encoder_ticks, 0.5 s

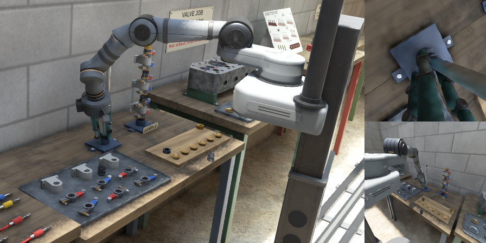R joints 1 -16 88 56 -45 52 22, 663 3 45, 3 -37 -93, 6 -93 37, 35. Torso joints 835. Base. Camera -172 1478 812, 31 -87 -37, -92 -38 12
2063,1863,3049,2688,1533,2639,2301,35,835,0,0,2048

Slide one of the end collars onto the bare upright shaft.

2063,1862,3051,2687,1532,2636,2303,49,835,0,0,2048
